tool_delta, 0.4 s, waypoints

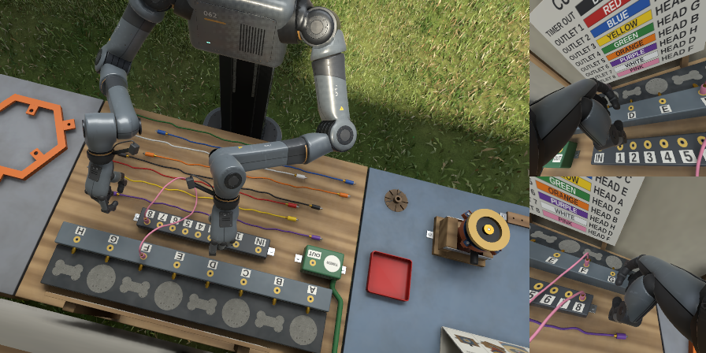R -312 1074 355, 22 97 -7, -42 3 -91, 11, tips 17 27 107, 26 66 109, 6 43 75, -13 40 66. L -41 1068 246, -15 99 -4, -11 2 99, 10, tips 17 -27 107, 26 -65 108, 6 -43 75, -13 -40 67. Base. Camera 1236, 8 92 37, 100 -9 0

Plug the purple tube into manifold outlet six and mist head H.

R429481514487448499501t500500500i500500500m500500500r500501499 L338516497511451506501t500500500i500500500m500500500r500500500 B500500500
